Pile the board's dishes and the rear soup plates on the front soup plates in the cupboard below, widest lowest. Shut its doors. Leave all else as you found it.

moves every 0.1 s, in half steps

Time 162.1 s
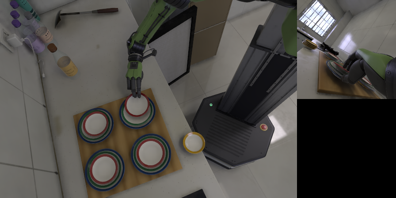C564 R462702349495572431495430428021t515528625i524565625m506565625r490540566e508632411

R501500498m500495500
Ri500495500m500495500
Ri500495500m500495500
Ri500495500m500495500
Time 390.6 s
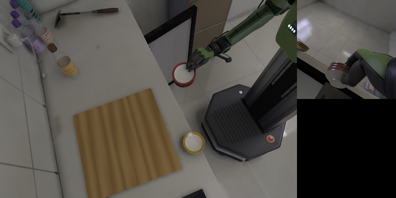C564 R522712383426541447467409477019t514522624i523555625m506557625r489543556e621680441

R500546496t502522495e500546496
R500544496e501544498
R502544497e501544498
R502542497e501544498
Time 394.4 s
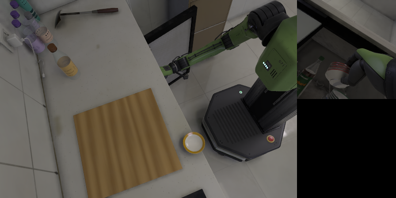C564 R469759392423548458458412476019t514522624i523555625m506557626r489543556e581736439

R395496514502520497500
R395496514502520497500
R398496513502520497500
R403496511502518497500
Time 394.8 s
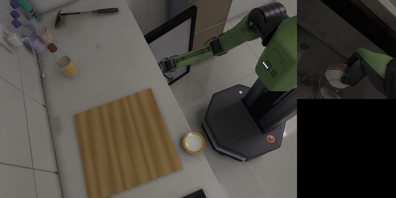C564 R449759395420551469453414481018t514522624i523555625m506557626r489543556e564736429

R421496510501514498500
R440496507501510498500
R465496505501506498500
hold
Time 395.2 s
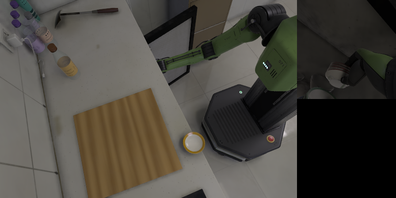C564 R434758397418553477449415485018t514522624i523555625m506557626r489543556e553733423

Rm500494497
hold
hold
hold
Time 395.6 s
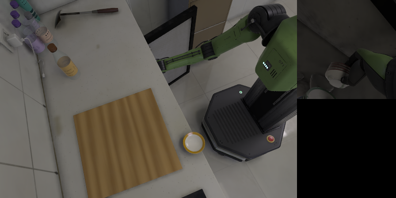C564 R433758397418553478449415486018t514522624i523555625m506557626r489543556e553733423

R481508494502504497500
R460520489503510490500
R449532485503512488500
R455540486503510488500
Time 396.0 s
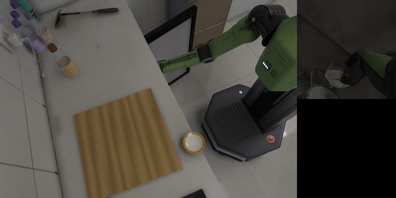C564 R426763396421559483443419487018t514523624i523555625m506557626r489543556e546731416

R482542492
R511540502m499493497
R526542508
R526542508
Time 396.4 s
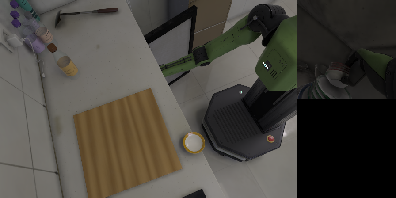C564 R426772395422561485440421488017t514523624i523555625m506557626r489543556e541729411

R520542505500500500500
R515536502t502517496i499490497m500493497
R509524501t501506499i500497499m500498499
Rt500499500i500501500m500501500
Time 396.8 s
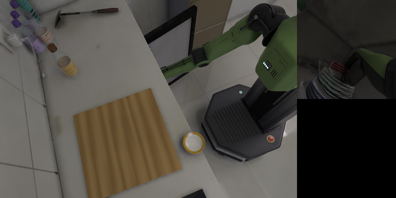C564 R430780396422561485441420488016t515523624i524553625m506555625r489543556e539727409

Rt500499499i499503499m500503500
Rt500498499i500504500m500504500
Rt500498499i500505500m500505500
Rt500498500i500511500m500509500r500498504
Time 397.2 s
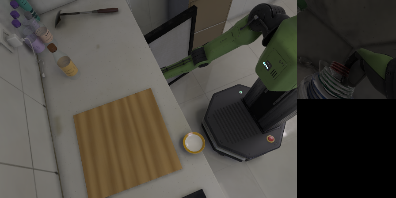C564 R430780396422561485440421488023t514520623i523558625m506559625r489543556e539727409

Rt501499501i500509500r500499505
Rt501500501r501499505
Rr501499506
hold
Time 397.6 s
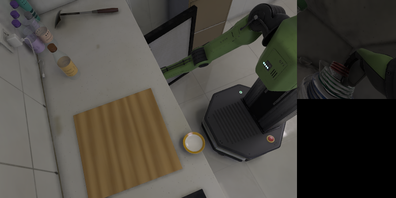C564 R430780396422561485440421488031t514520624i523566625m506567625r490541562e539727409

Rt502500501r500499504
hold
R502500501t502495500i500505500m500505500
R507496504t501494500r500500501
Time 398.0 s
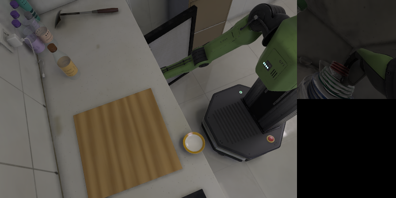C564 R430780396422561485440421488031t515521625i523567625m506567625r490540565e539728409

R513492505500498500500t501493500
R518492508500496500500t500493500
R521492507
R523492508501496498500t500493500
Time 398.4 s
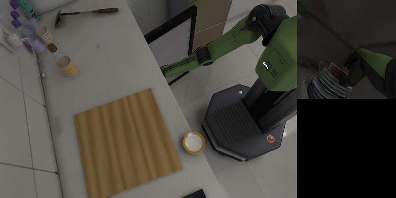C564 R433778397423561483440421487039t516518624i523571625m506572625r490540566e546732414

R525490509500498496500
R522474506502498492500t499495500
R517454503502500489500t499504500
R513446501502500489500t499508500
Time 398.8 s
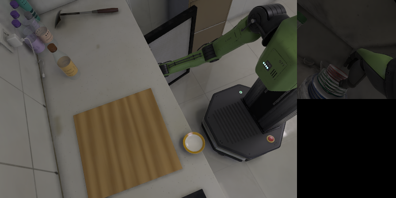C564 R438773399427566483436425485044t515512625i523571625m506572625r490540566e556735422

R510450499502502492500t500509500
R504470500
R501490498501500498500
Rt500502500
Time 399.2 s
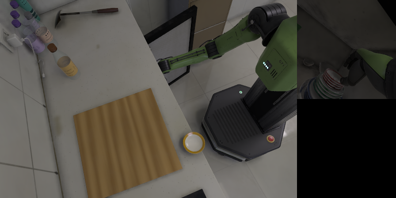C564 R440767399429569485433428485036t515520625i523571625m506572625r490540566e559735426

R498498499
hold
B494500502
B485500506
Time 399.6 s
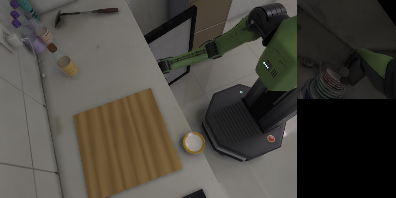C564 R441767399430569485432428484035t515522625i523571625m506572625r490540566e560735426

B474500511
B463499515
B454499518
B447499520
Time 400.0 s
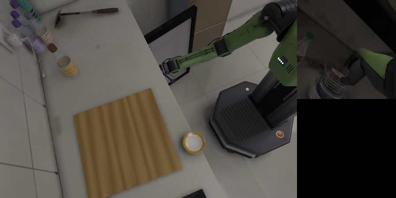C564 R455767397430569481433428481035t515522625i523571625m506572625r490540566e571735428

B441499522
B435498524
R501498498 B433498525
B432498524
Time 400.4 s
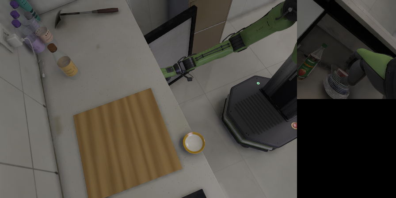C564 R479766394432569476435428476035t515522625i523571625m506572625r490540566e592735435

B434499523
B437499523
B441499522
B447499520
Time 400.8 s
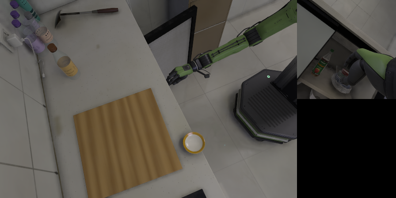C564 R500766395433569472437428473035t515522625i523571625m506572625r490540566e613735443

B455499517
R499500502 B465499513
B475499509
B485500504
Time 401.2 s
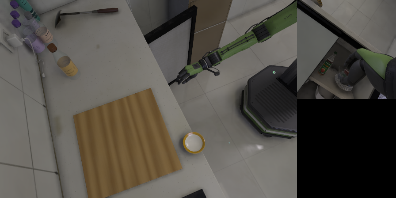C564 R514766396434569469438428470035t515522625i523571625m506572625r490540566e624735448

R500502500
hold
hold
hold
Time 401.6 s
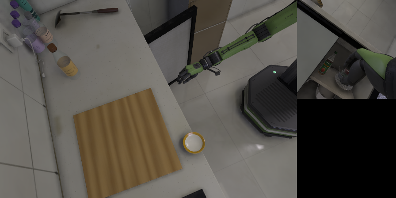C564 R515767396435569469438428470035t515522625i523571625m506572625r490540566e626735449

hold
R500496500
R500486500e500486500
R500468500e500468500
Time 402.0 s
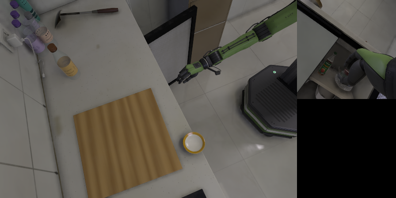C564 R515764396435569469438428470035t515522625i523571625m506572625r490540566e626734449

R500456500e500458500
R500456500e500458500
R500464500e499458497
R500480500e499474497
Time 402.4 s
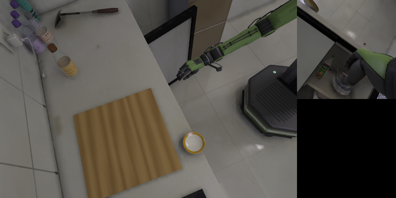C564 R515756396435569469438428470035t515522625i523571625m506572625r490540566e626725449

hold
hold
R500498500
hold
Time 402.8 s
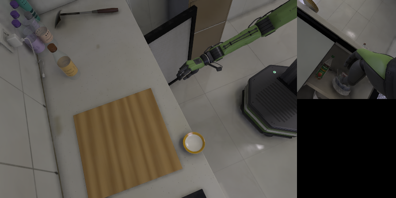C564 R515755396435569469438428470035t515522625i523571625m506572625r490540566e626724449

hold
R500486496
R500466488501500498500
R502442480501502498500
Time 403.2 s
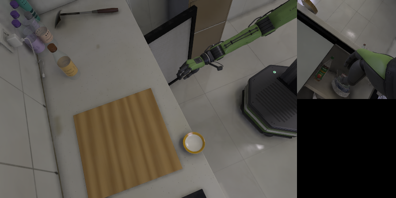C564 R515751395435570470437428470035t515522625i523571625m506572625r490540566e626724450

R502422473501502498500
R502408469501504498500
R502402469500504496500
R503400467500506496500
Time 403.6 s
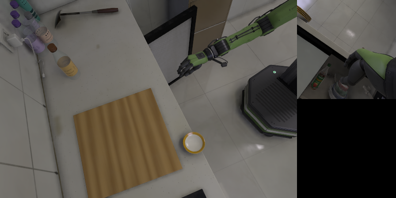C564 R516731388436571472435430471035t515522625i523571625m506572625r490540566e624723449

R503402467502506497500
R501402466501506498500
R501402466501506498500
R502404464501504498500
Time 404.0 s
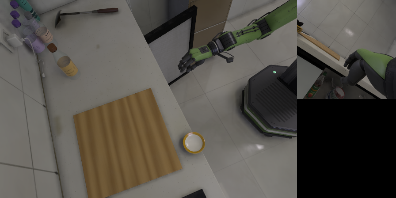C564 R516710381436573475432432473035t515522625i523571625m506572625r490540566e618721442

R505406459501502498500
R509420445500498500500
R513442425498490503500
R517468410496486507500
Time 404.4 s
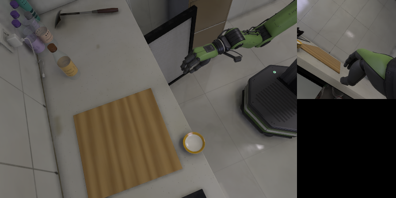C564 R518694368436572472434431471035t515522625i523571625m506572625r490540566e612718428

R518486404495484509500
R520494401495482509500
R523496400495484509500
R524496398495484509500
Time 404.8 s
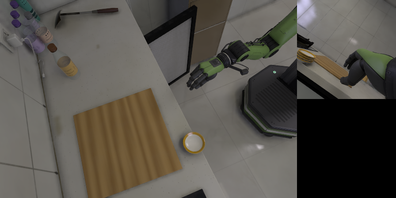C564 R522693349436568463441426466035t515522625i523571625m506572625r490540566e616718412

R522496397494486510500
R522496397494486510500
R523496400493488508500
R522496402493488508500
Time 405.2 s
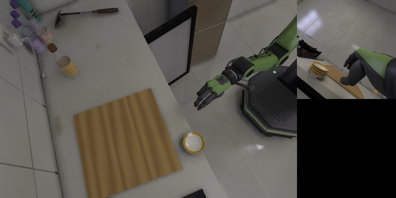C564 R527692325436561453451421464035t515522625i523571625m506572625r490540566e621715397

R521496404493488508500
R518498416494490506500
R516496433497492505500
R511498458498496503500
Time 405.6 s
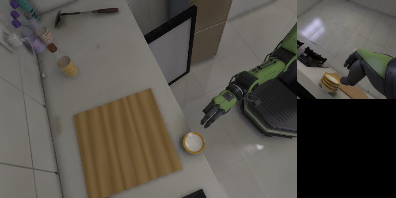C564 R531691308436556447457417464035t515522625i523571625m506572625r490540566e624711387

R505498482
hold
hold
R501502498499500502500t500499500i500501500m500501500
R495516493494502506500t500495500i500505500m500505500
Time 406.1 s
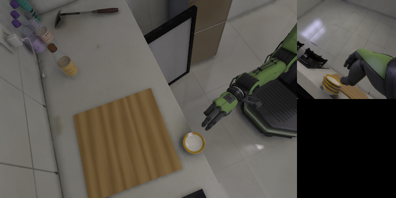C564 R531691307436555447458417464035t515522625i523572625m506572625r490540566e624710385

R489532487490504513500
R487544486487504515500
R487546486487504515500
R488546489491502511500
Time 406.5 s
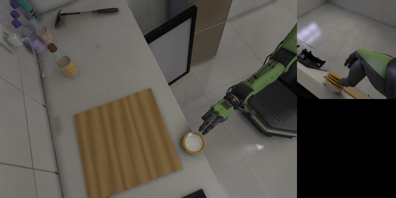C564 R528699304430544444466410473044t515517625i523576625m506577625r490540566e624710386

R489542491496502507500
R489538491
R489530491
R486518488
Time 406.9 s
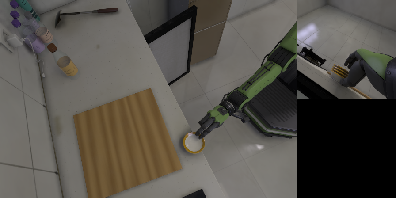C564 R526707302428540444468409475044t515517625i523576625m506577625r490540566e621708385

R483506486500498500500
R481502485
R484502488t500506500i500497500m500496500
R491500492t500502500i500496500m500495500
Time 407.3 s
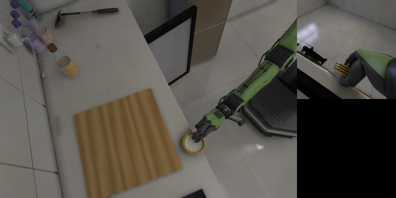C564 R522708299429540443469409474045t515516625i523576625m506576625r490540566e615701383

R497500498i500496500m500495500
R497502498i500496500m500495500
R498504499i500496500m500495500
R498506499t500502500i500496501m500495500
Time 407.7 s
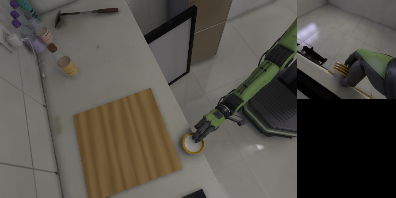C564 R522708299429541443469409474038t515517625i523571625m506569625r490540566e615701383

Ri500496501m500495500
R498504499i500495500m500495500
Ri500493500m500495500
Ri500493500m500495500
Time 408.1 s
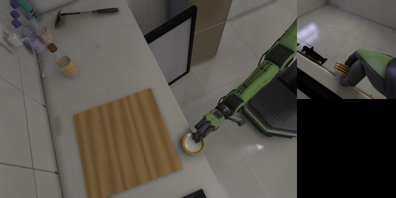C564 R522709299429541443469409474032t515517625i523565626m506563625r490540566e615701383

Ri500494500m500495500
Ri500493500m500495500
Ri500493500m500495500
Rt500506499i500498499m500499499
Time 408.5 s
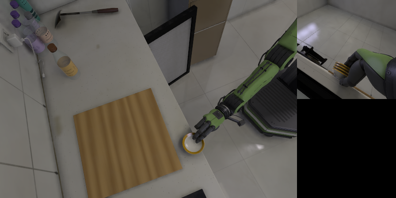C564 R522708299429540443469408474027t516517625i524558627m506558626r490540566e615701383

Rt500513498i499497498m500497498r500500498
Rm500498498r500500497
Rt500513498i499495498m500496498r500500497
Rm500496499r500500497
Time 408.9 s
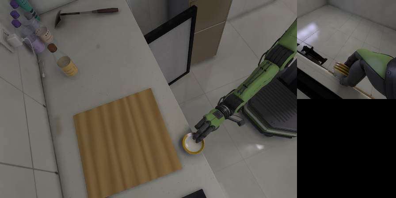C564 R522709299429541443469409474025t516518624i524559626m506559625r490540563e615701383

Rr500501498
R498504499500500500500
hold
hold
Rt500511499
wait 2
R500500500m500495498
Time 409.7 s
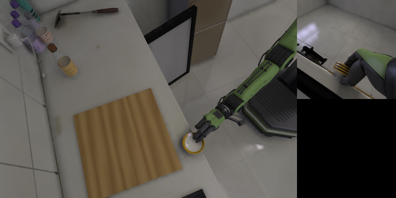C564 R522709299429540443469409475024t516519625i524559626m506559626r490541561e615701383

R503494499
R503492499
R502492501t500511498m499496498
R502492501t500512498i499495499m499496498r500500499
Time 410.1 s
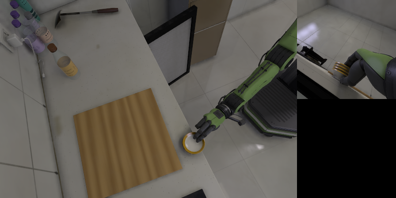C564 R522707299429541443469409474022t515520625i524557625m506558625r490541561e616702383

R502492501t501514498i499493499m499494498r500500498
R503490502t501515497i499493498m500494498
R503484502t501516497i499492498m500493498r500501498
R500474500t502518496i499492497m500492497
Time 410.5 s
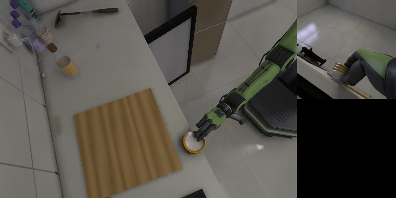C564 R523705299429541443468409474016t515524624i523555625m506555625r490542559e617703384

R499464497i499492497r500501498
R499456497t502517496i499492497m499492496
R498452499t502518495m499492496
R500466500t502519495i498492497m499491496r500500499
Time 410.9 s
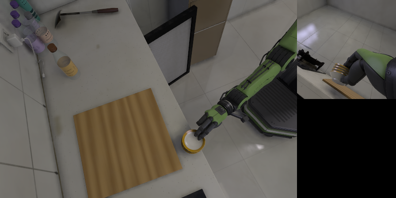C564 R522696299429541443469409474015t516524624i524554625m506554625r490542558e617703383

Rr500501499
Rr500501499
Rr500501499
R500498500
hold
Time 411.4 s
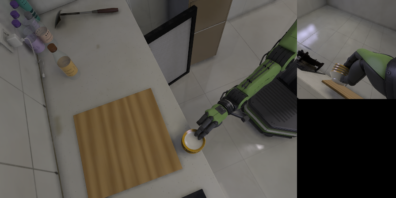C564 R522696299429541443468409474015t516524624i524553625m507554625r490543556e617703383

R505500515
R514506536500504500500
R522514561500506500500t501519495
R526518584500508500500
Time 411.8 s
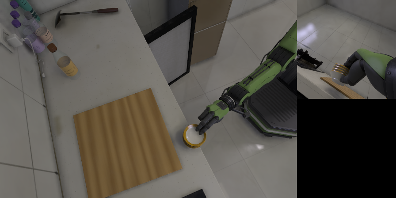C564 R525698306428541444468409475014t516524624i524553625m507554625r490544556e621710387

R529524598500508500500
R529524602499508502500
R525530602499508502500
R516540601500506500500
